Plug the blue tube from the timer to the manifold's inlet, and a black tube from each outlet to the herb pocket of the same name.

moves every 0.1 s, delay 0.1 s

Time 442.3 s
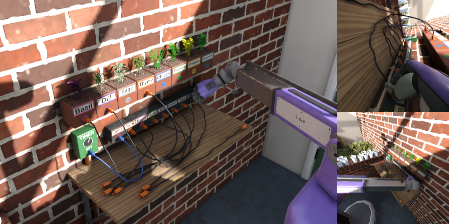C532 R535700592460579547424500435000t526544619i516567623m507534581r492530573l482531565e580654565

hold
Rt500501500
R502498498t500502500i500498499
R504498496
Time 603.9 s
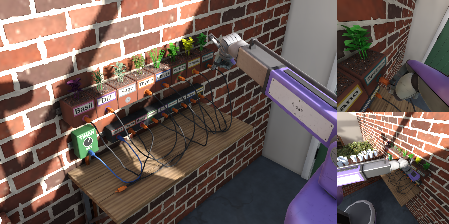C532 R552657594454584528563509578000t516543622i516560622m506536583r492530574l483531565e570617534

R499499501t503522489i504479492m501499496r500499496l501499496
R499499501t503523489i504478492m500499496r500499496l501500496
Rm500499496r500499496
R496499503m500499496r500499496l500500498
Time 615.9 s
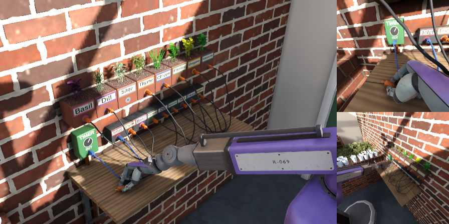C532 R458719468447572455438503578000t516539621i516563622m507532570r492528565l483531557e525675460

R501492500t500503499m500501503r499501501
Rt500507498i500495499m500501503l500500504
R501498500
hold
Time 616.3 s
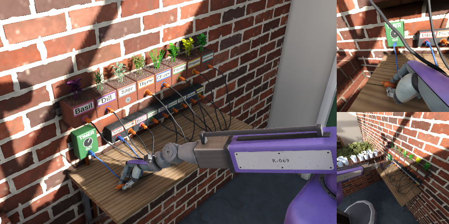C532 R458716468447572455438503578000t515537622i516563622m507533573r492529566l483531559e525673460

hold
hold
hold
hold
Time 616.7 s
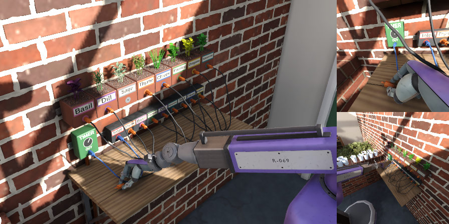C532 R458716468447572455438503578000t514538622i516563622m507533574r492530567l482531560e525672459

R503490501500501500500t502507498i501493499m500500501r500500499
R506480504t502508497i501492498m500500499r500500498l501500500
R515467510502502498500t502509497m500500498r500500497l501500499
R526460516504503495500i501492498
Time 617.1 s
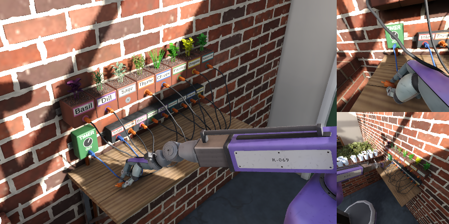C532 R459713468447572456439503579000t515538622i516563622m507533574r492530567l483531560e526670459

R538456520506507490500m500499497r500500497l501500499
R546459520505511486500t501511496i501489498r500500497l501500499
R546470513502516482500t502512495i502487497
R541482504499520479500t501514494i502485496
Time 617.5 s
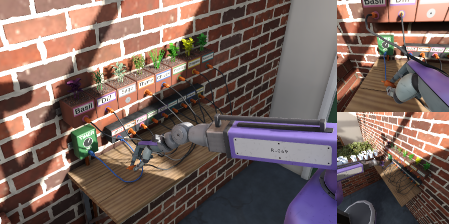C532 R472698475453580464446505584000t515539622i516563622m507533571r492529565l483531558e535653459

R536491497497522478500t502516493i503483495m500500499
R534495495496524478500t502518493i503482495
R533494495496525480500t502519492i503481494
R533490498496526482500
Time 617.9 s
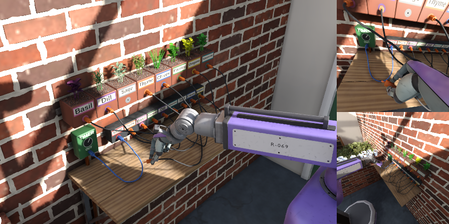C532 R487693475467590472474519595000t515539622i516562622m507532570r492529564l483531557e536641453

R530483502498527487500
R524475507500529491500
R512466514503530496500
R500459521505530500500
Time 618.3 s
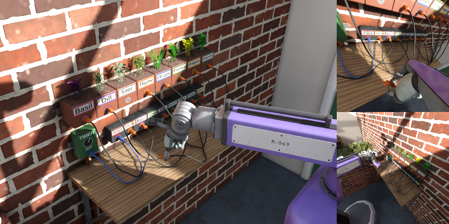C532 R498688476475595480513524596000t515539622i516563622m507532570r492529564l483531557e534633449

R486455529508530502500
R475455534509529503500
R464457539509528502500
R458462541508526502500
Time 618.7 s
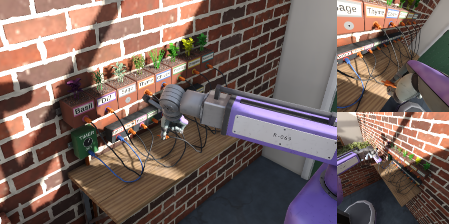C532 R495671487469595500549516586000t515539622i516563622m507532570r492529564l483531557e523622452

R454469543507523501500
R455476542506518501500
R463484536504512500500
R472491528502507500500
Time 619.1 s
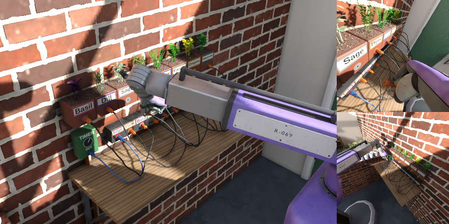C532 R478659503470594518573510568000t515539622i516563622m507532570r492529564l483531557e498613463

R481495521
R486498515t502516493i503484495
R493499509t501510496i501490498l501500500
Rt501508497i501492498
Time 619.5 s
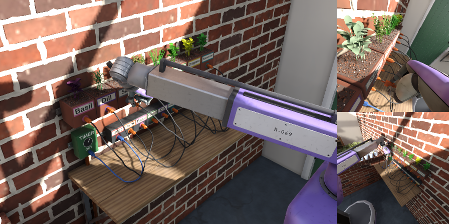C532 R469657513472594521577509563000t515539622i516563622m507532570r492529564l483531557e486611472

Ri501491498
hold
hold
hold
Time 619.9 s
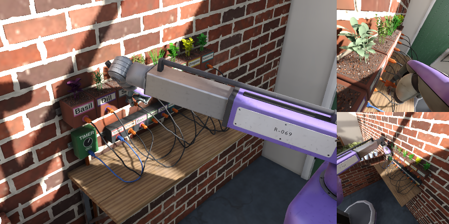C532 R468657514472594521577509563000t515539622i516564622m507532570r492529564l483531556e485612473

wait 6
R500498501500501500500
R498498502
R497499504
R497499504
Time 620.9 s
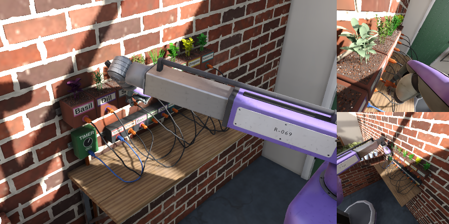C532 R467657514472594522577509563000t515539622i516564622m507532570r492529564l483531556e485611473

R498499504
R497499504
R497499504
hold
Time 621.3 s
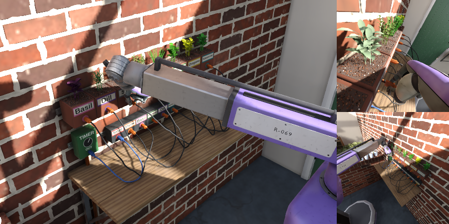C532 R465657515472594522577509563000t515539622i516564622m507532570r492529564l483531556e483612474

R500499502t504510496i502488497
Rt505511496i502486497
Rt505513495i502484496
Rt505515493i503482495
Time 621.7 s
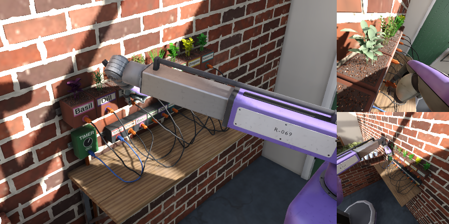C532 R465657516472594522578509563000t514540621i516564622m507532570r492529564l483531556e482612475

Rt505517492i503481494
Rt505518492i503480494
hold
hold
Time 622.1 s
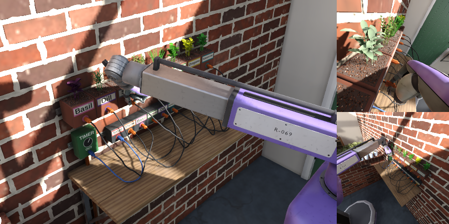C532 R465657516472594522578509563000t514540621i516563622m507532570r492529564l483531556e482612475

R499498503500501501500t507525487i505472490
R498497505500503500500t507526486i506470489
R497498506500504500500t507527486
R496499506500505500500
R496500505500504500500
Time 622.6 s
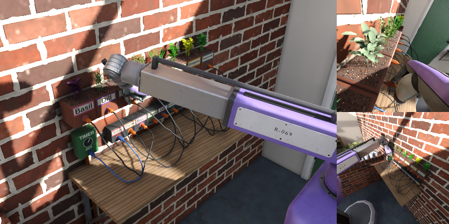C532 R464656517473594522579509560000t513541621i516563622m507532570r492529564l483531556e481611476

R496499505500504500500
hold
R497500504t511526486
hold
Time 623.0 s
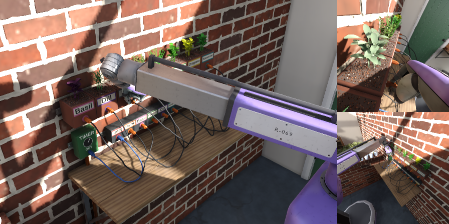C532 R464656517475594523583509556000t511541621i516563622m507532570r492529564l483531556e478611477

hold
R500500502t512524488i505472490
R502499500t512522489i505474491
R502499500
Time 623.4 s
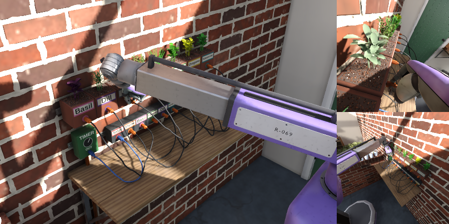C532 R464656517474594523583509556000t512541621i516563622m507532570r492529564l483531556e478611477

Rt508517493i503481495
Rt502506498i501494499r500500499
Rt499500500i500501500r500500501l499500500
Rr499500500l499500500
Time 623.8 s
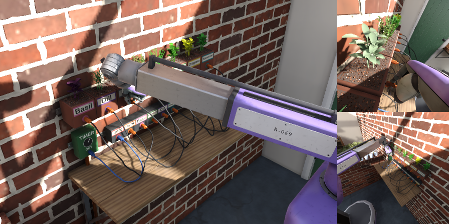C532 R464656517474594523582509556000t512539622i516563622m507532570r492529564l483531556e479611476

Rt500500499i500501500r499500500l501500500
Rt501500499i500501500r500500499l501500500
Rt501497499i500503500
Rt502491500i500507500m500500504r500500503l500500502
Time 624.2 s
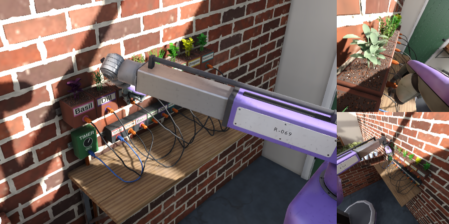C532 R464656517474594523582509556000t512538621i515566623m507532570r492529564l483531556e479611477

Rt502489500m500501507r499501506l500501506
Rt502492501i499503500m499502512l500501510
Ri500499500l500500506
Rt501499501i500497500m499502506r500500506l500499507
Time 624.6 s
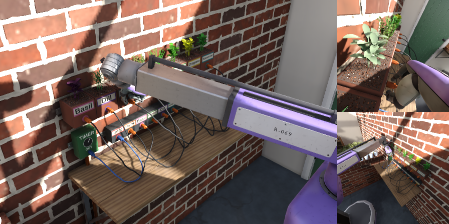C532 R464656517474594524582509556009t514528621i515571623m507533579r492530570l482531563e479611477

Ri500497500m500502504r500500505l500500505
Rm500501503r500500505
Rm500501503r500501503
Rm500501503l500501502
R502499500500499501500l500501502
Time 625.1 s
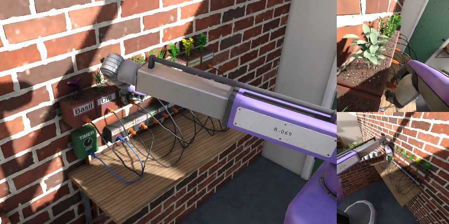C532 R464656517474594523582509556009t514528622i515568623m506535585r492530577l482531568e479611477

R505499497503495503500l500501502
R509499493506490506500
R512500491508487507500
R512500490508487508500
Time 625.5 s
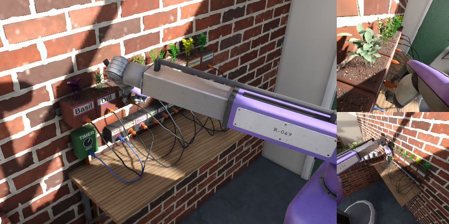C532 R465656516468591526577510563009t514528622i515568623m506536587r492531578l482532570e483612474

R511500491509487508500
R510499492508487508500
R507499495505491505500
R504499498
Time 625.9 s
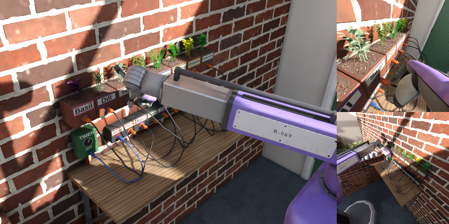C532 R468656512455584528564509576009t514528622i515568623m506536587r492531578l482532570e497616466

hold
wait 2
R501499501
R501500502t500502500i500497500
Rt501505500i501494499
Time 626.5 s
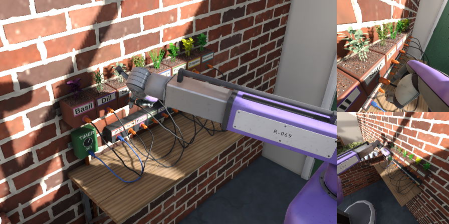C532 R468657512454584528563509577009t514528622i515568623m506536587r492531578l482532570e500616464

R501500501
Rt500505500
Rt500504500i500501500
Rt500504500i500504501
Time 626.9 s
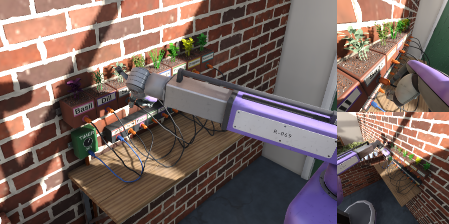C532 R468657513454584528563509577003t515532622i516563622m506536587r492531578l482532570e499617465

Rt500504500i499507501
Rt500504500
Rt500504500
Rt500504500
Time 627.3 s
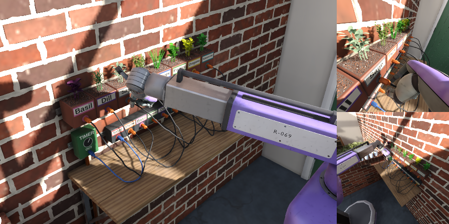C532 R468657513454584528563509577000t515537622i515569623m506536587r492531578l482532570e499617465

Rt500504500
Rt500504500
Rt499505500
Rt500504498i501493499m500499499r500500499
Rt499502499i500496500m500499500r500501500
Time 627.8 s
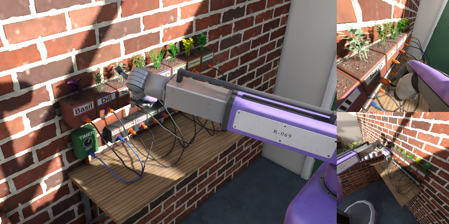C532 R468657513454584528563509577000t516540623i515570623m506537587r492531578l482532570e499617465

Rt499504499i500494499
Ri500498500
Ri500498500
Rr500499500
Ri500498500
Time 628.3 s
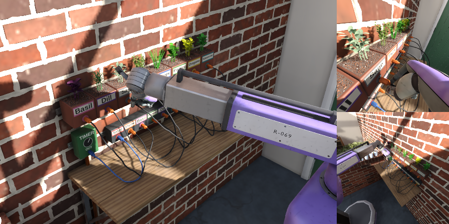C532 R468657513454584528563509577000t516540623i516564622m506537587r492532578l482532570e499617465

Ri501496499
Ri501495499
Rt500503498i500499500
Rt500507497i500497500m500498497r500500497l501500499
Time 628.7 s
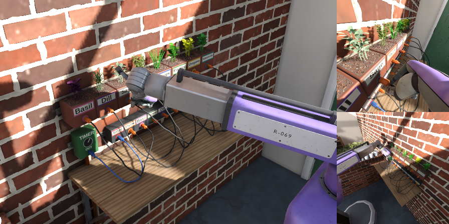C532 R468657513454584528563509577000t515540623i516560622m506537587r492531579l482532570e499617465

Rm500498496r500499496l501500497
Rm500498496r500499496l501499496
Rt501513495i502490498m500498496r500499496l501499496
Rt501515494i502489497m500498496r500499496l501499496
Rt500512496i501491498m500498496r500499496l501500496
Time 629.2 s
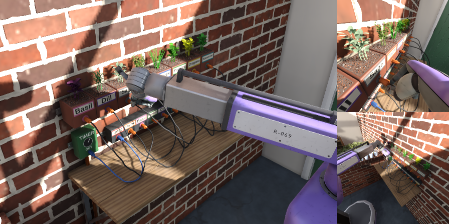C532 R468657513454584528563509577000t516542622i516559622m506536585r492530574l483531566e499617465

R500499501t500513495m501498496r500499496l501500496
R499499502i501490497m501498496r500499496l501500496
Rt501514494m501498496r500499496l501500496
R500498502t501514495m500498496r500499496
Rt501510497i501494499m500499496r500500497l500500499
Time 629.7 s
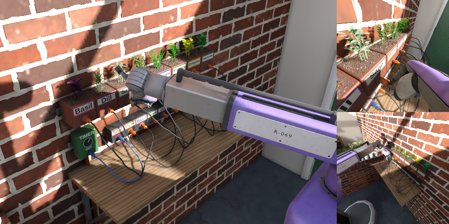C532 R468657513454584528563509577000t515543622i516559622m507536582r492529569l483531560e499617465

R500499502r500501499l500500503
R498500503m500498497r500501501l500500504
R497500504m500498499r499501502l500500505
R497499504i501493498r499501502
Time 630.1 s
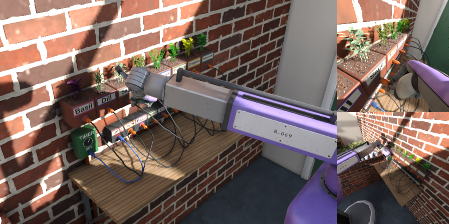C532 R468657513454584528563509577000t515543623i516559622m506536581r492529568l483531560e499617465

Rl500501504
R498500503
hold
hold
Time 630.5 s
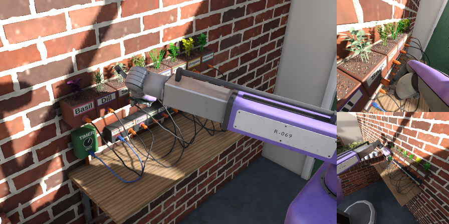C532 R467657513454584528563509577000t515543623i516559622m506536581r491530572l482531564e498616466

R497501504501499500500
R496501506r500499500
R495501507
R493501508
R491502508
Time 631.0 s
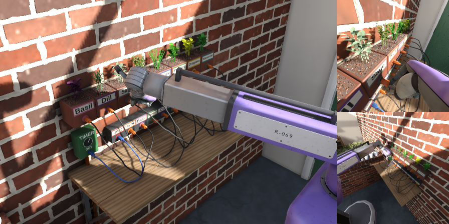C532 R467656514454584529563508577000t515543623i516559621m506536581r491530573l482531564e498617466

R490502509
hold
R491503508
hold
